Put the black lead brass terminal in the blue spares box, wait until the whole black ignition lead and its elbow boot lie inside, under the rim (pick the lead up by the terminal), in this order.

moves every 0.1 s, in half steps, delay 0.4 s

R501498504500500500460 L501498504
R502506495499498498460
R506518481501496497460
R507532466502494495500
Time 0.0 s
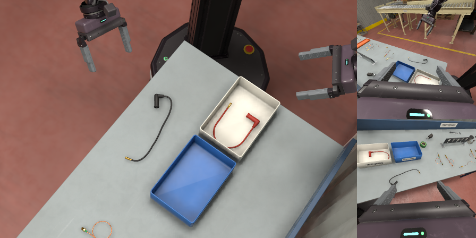C568 R478837425527575439425477438110e455757539 L592802400414550507518518597110e682773470

R507544455502492493460
R510552445501490491460
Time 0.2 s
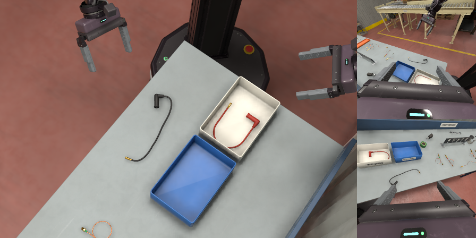C568 R478837425528574439426477437110e455757538 L592802401414550507518518597110e682773470

R511558437502488489464
R511562435502488489500
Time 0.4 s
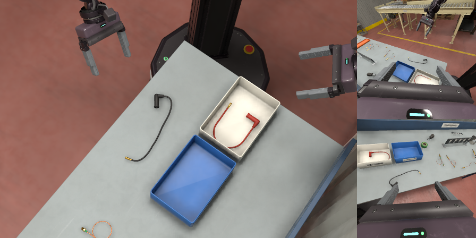C568 R479841421531574441427479435084e451759532 L592802401414550507518518597110e682773470

R512564432502488489500
R512564432502486489500
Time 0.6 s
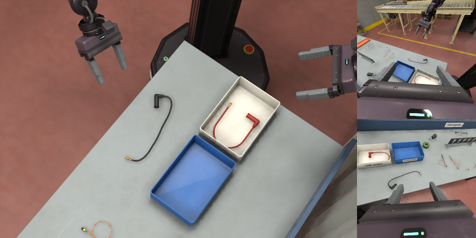C568 R479847414536574443429482432055e447763524 L592802400414550507518518597110e682773470

R513564434502486489500
R513564434502488489500
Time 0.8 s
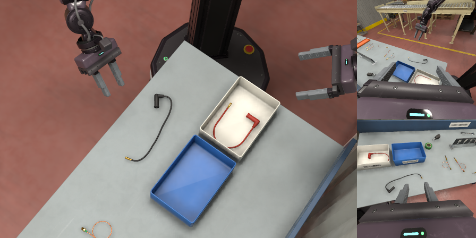C568 R480854407542572446431486428033e444769513 L591802400414550507518518597110e682773470

R514566438502490489500
R515574448501490491500
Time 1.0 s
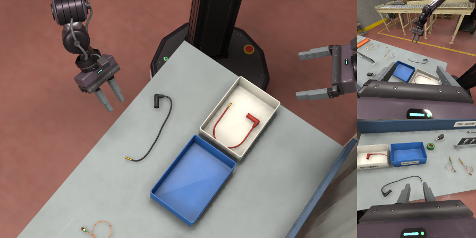C568 R482862399549571449435491425033e442775503 L592802401414550507518518597110e682773470

R519580464501492496500
R521576480501496497500
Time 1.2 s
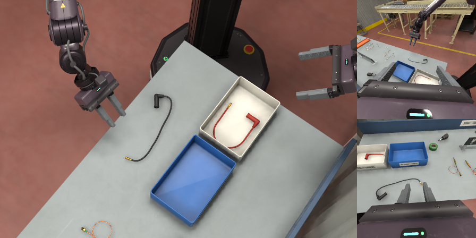C568 R483869391555569452439494421033e443783493 L592802400414550507518518597110e682773470

R518564490501498497500
R513550495499498498500
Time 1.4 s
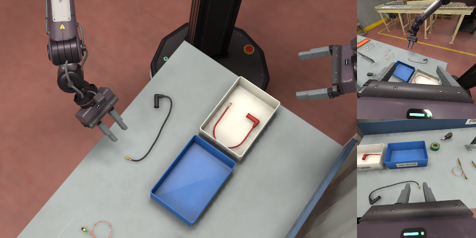C568 R484877384559567455442498419033e445790484 L592802400414550507518518597110e682773470

R510538499
R508522499
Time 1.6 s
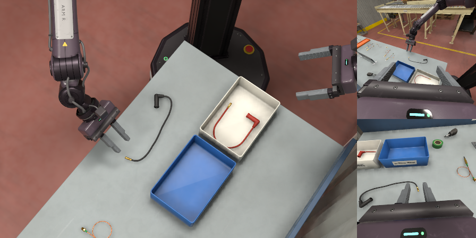C568 R487887382561567457444499417033e448796478 L592802400414550507518518597110e682773471

R504508501500500500500
hold
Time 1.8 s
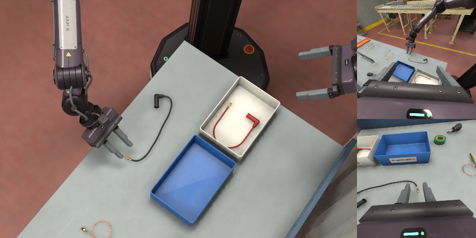C568 R488893381562566458444500417033e451800475 L592802401414550507518518597110e682773471

hold
hold
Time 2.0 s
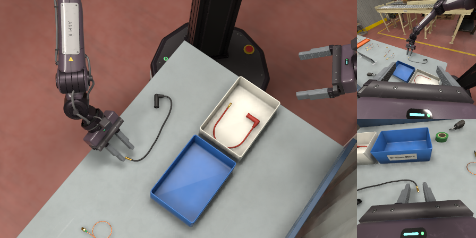C568 R489896380563566458445500417033e452802474 L592802401414550507518518597110e682773471

hold
hold
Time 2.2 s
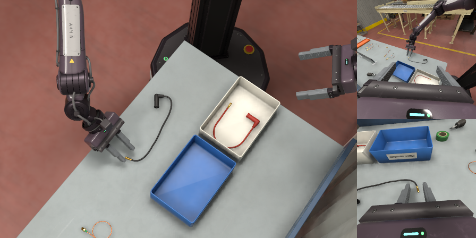C568 R489896380563566458445500417033e452802473 L592802401414550507518518597110e682773471

R501496504
R502494506
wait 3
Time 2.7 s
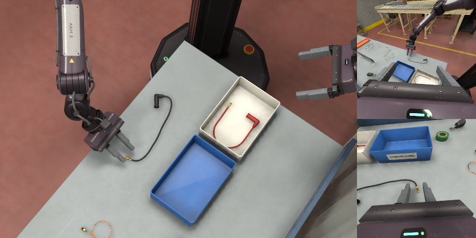C568 R489896380563566458445500417033e452802473 L592802400414550507518518597110e682773470

R503500501
R504502501
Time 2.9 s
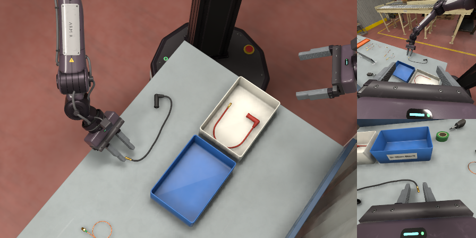C568 R489895381563566458444500417033e452802474 L592802401414550507518518597110e682773470

R504506501
R504508499
R504506499
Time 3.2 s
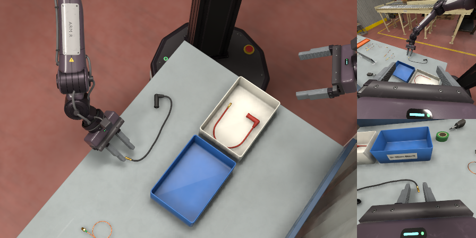C568 R489896380563566458444500417033e452802474 L592802401414550507518518597110e682773470

R504506501
R504506501
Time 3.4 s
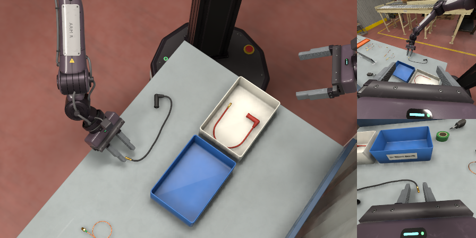C568 R489896380563566458444500417033e452803473 L592802401414550507518518597110e682773470

R504506499
R504508499
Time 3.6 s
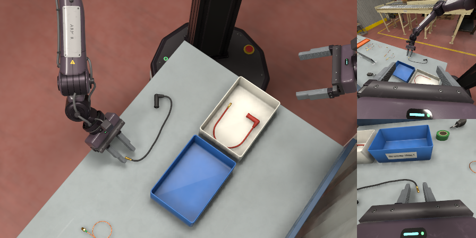C568 R490897380563566458445500417033e453803473 L592802401414550507518518597110e682773470

R503508501
R503506503
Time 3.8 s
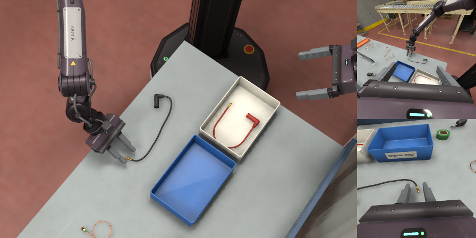C568 R490898380563566458445500417033e453804472 L592802401414550507518518597110e682773470

R503506503
R501508502
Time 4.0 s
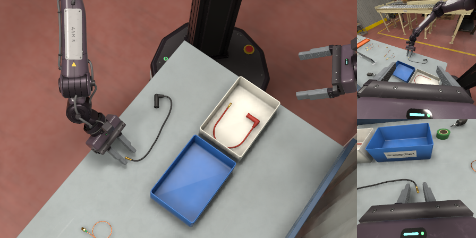C568 R490900379563566458445500417033e454805471 L592802401414550507518518597110e682773470

R501508502
R501508504
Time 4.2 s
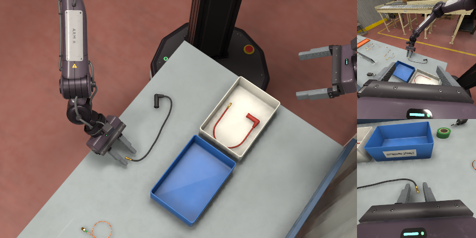C568 R490901379563566458445500417033e454806471 L592802400414550507518518597110e682773470

R503510503
R501498502500500500500
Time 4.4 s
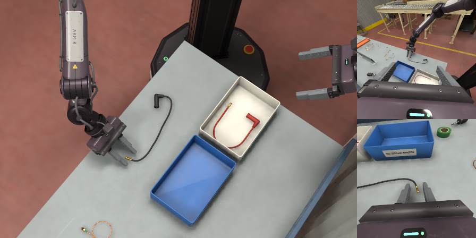C568 R490902379563566458444500417033e455806471 L592802401414550507518518597110e682773470

R503498503
R503498501
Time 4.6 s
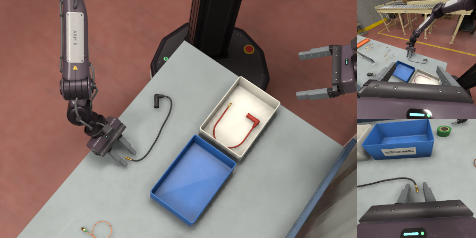C568 R490902379563565458444500417033e455807471 L592802401414550507518518597110e682773470

hold
hold
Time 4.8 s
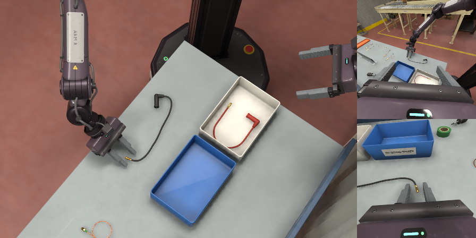C568 R490902379563565458445500417033e455807470 L592802401414550507518518597110e682773470

hold
R503498503500500500467
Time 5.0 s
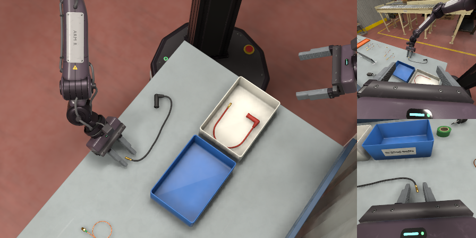C568 R490902379563565458444500417033e455807471 L591802400414550507518518597110e682773470

hold
hold
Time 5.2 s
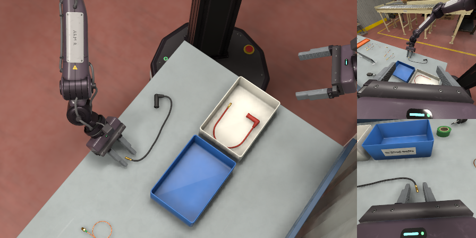C568 R490902379563565458444500417033e455807471 L592802401414550507518518597110e682773470

hold
hold
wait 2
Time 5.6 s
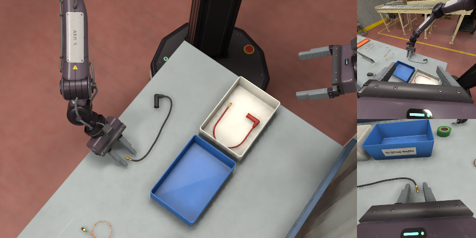C568 R490902379563565458444500417033e455807471 L592802401414550507518518597110e682773470

hold
hold
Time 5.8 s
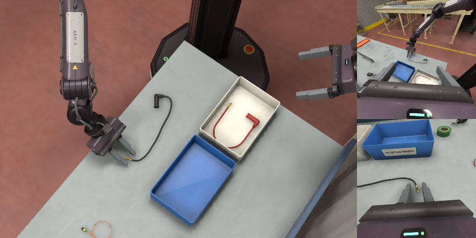C568 R490902379563565458444500417014e455807471 L592802401414550507518518597110e682773470

hold
R501480504
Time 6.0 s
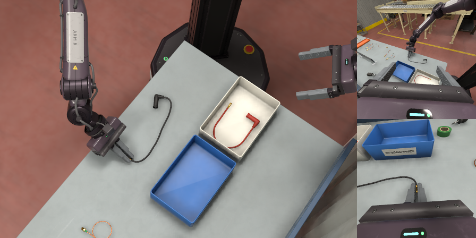C568 R490902379563565458444500417005e455807471 L592802401414550507518518597110e682773470

R501460504
R499440504
R501424508
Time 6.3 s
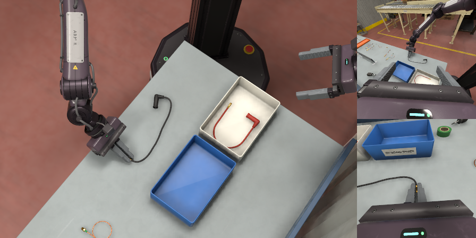C568 R490902379563565458444500417005e455807471 L592802401414550507518518597110e682773470

R501410510501504502500
R502398512500506500500
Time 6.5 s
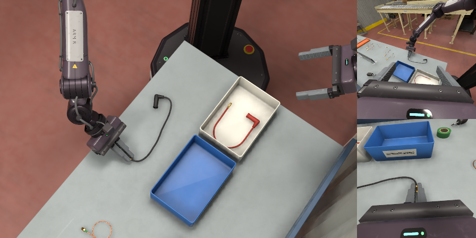C568 R490898379563565458444500417005e453804472 L592802400414550507518518597110e682773470

R501392515500506500500
R501394515500506500500
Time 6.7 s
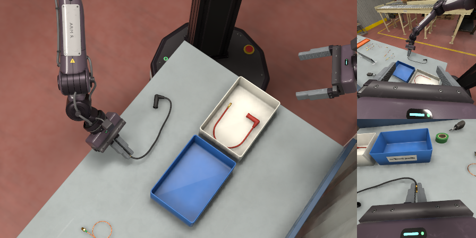C568 R490890380563565458444500417005e450800475 L592802400414550507518518597110e682773470

R502400512500506500500
R502408512501506497500
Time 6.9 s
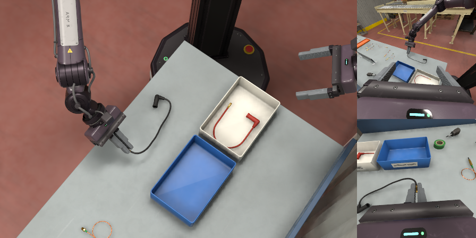C568 R490879381561566456442500419005e447794480 L592802401414550507518518597110e682773471

R501422510501506497500
R503440508500504500500
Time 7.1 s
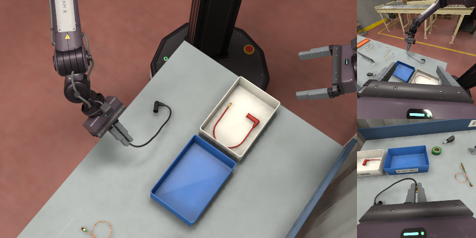C568 R490868382560566454440499420005e445788485 L592802401414550507518518597110e682773470

R502458506
R501470504500502500500
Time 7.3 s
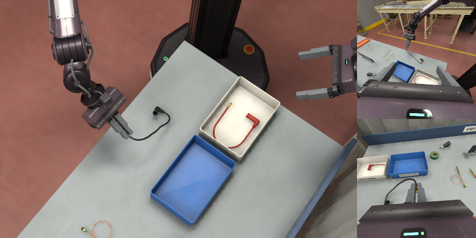C568 R490857383559566453438500422005e444784489 L592802401414550507518518597110e682773470

R503478503
R503480503
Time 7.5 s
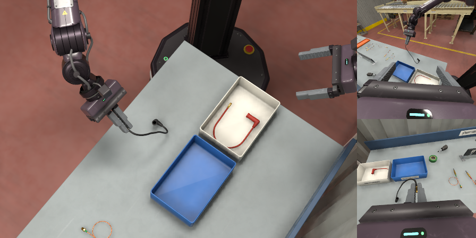C568 R490851384558566452436500423005e443782492 L592802401414550507518518597110e682773470

R503480503500502500500
R505476502
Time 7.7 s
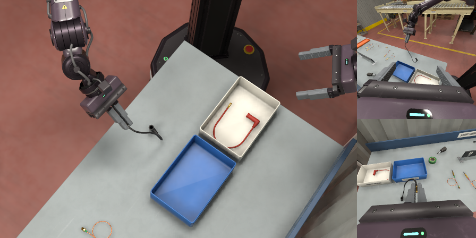C568 R490848384558566452436500423005e443781493 L592802401414550507518518597110e682773470

R508464499498502501500
R509448497497504499500
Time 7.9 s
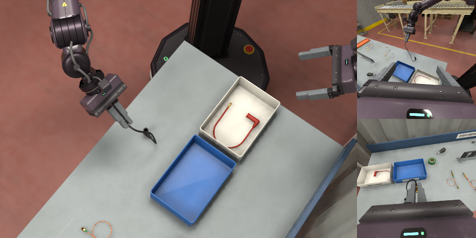C568 R490846384558566452436500424005e443781493 L592802400414550507518518597110e682773470

R515430495499506498500
R522422490499508498500
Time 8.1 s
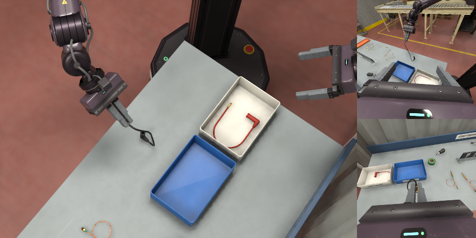C568 R490843384557566451435500424005e443781494 L592802401414550507518518597110e682773470

R536422477499510498500
R552434462500510500500
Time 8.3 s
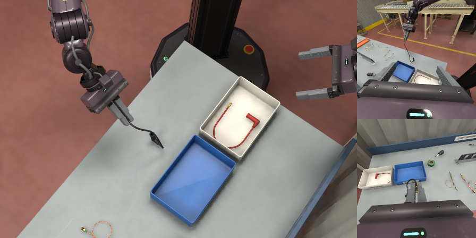C568 R491838383557565450434500425005e443780495 L592802401414550507518518597110e682773470

R567464449498512501500
R575492442498512501500
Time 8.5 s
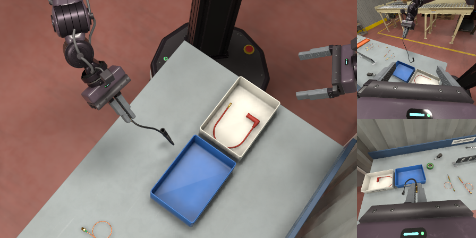C568 R493829382555565448431500427005e443780495 L592802401414550507518518597110e682773470

R571502447500510500500e526526425
R557502458500508500500e527518438
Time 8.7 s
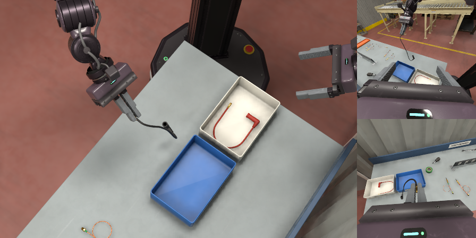C568 R498822378554565446429500430005e444782490 L592802401414550507518518597110e682773470

R543500472498506501500e522514454
R530502483498504501500e517510469
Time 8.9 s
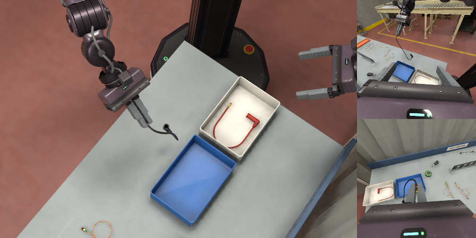C568 R506821371551565443426500433005e446786481 L592802400414550507518518597110e682773470

R514498493
hold
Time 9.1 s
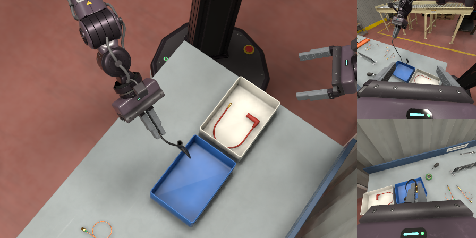C568 R513821366549565442424500436005e449787475 L592802400414550507518518597110e682773470

hold
R501498504
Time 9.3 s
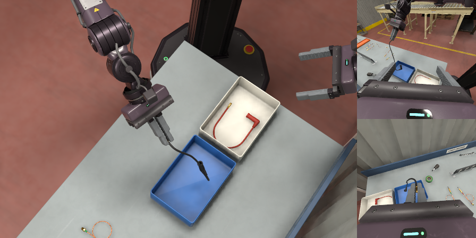C568 R516822363548565441422500437005e450788472 L592802400414550507518518597110e682773471

hold
hold
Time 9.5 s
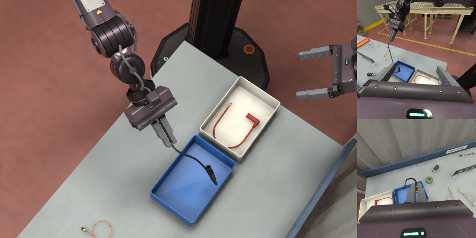C568 R517822363548565440422499437005e450788471 L592802401414550507518518597110e682773471

hold
hold
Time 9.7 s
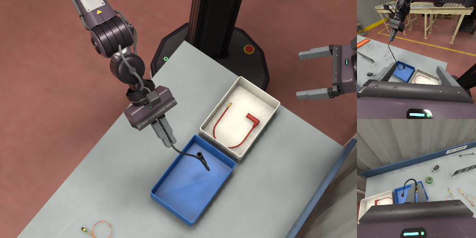C568 R517822363548564441422500437005e450788471 L592802401414550507518518597110e682773471

hold
hold
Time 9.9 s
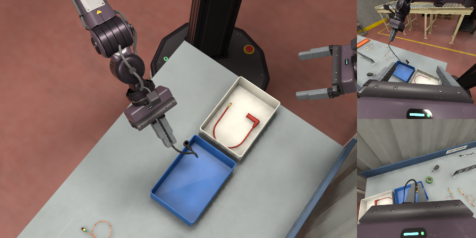C568 R517822363548564441422500437005e450788471 L592802401414550507518518597110e682773470

hold
hold
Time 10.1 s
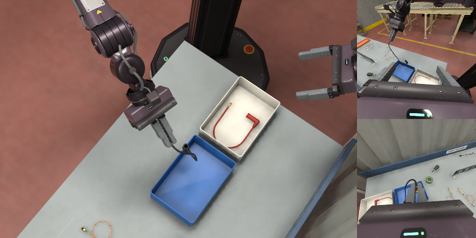C568 R517822363548564441422500437005e450788471 L592802401414550507518518597110e682773470

hold
hold
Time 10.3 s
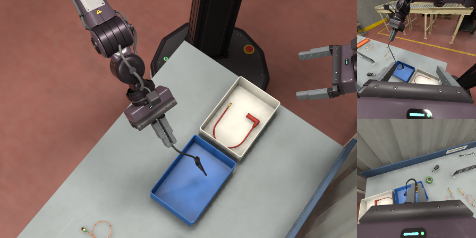C568 R517822363548564441422500437005e450788471 L592802401414550507518518597110e682773470

hold
hold
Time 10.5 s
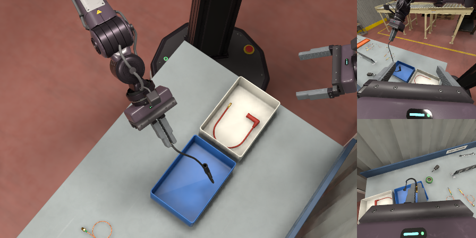C568 R517822363548564441422500437005e450788471 L592802401414550507518518597110e682773470

hold
hold
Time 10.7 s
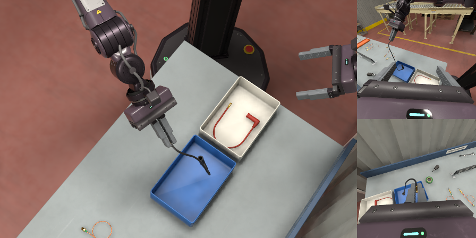C568 R517822363548564441422500437005e450788471 L592802401414550507518518597110e682773470

hold
hold
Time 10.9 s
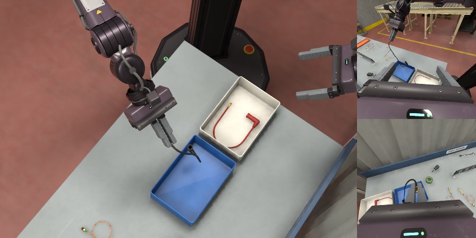C568 R517822363548564441422500437005e450788471 L592802401414550507518518597110e682773470

hold
hold
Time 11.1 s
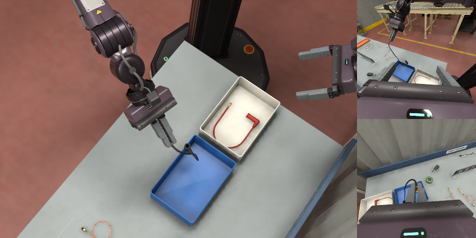C568 R517822363548564441422500437005e450788471 L592802401414550507518518597110e682773470

hold
hold
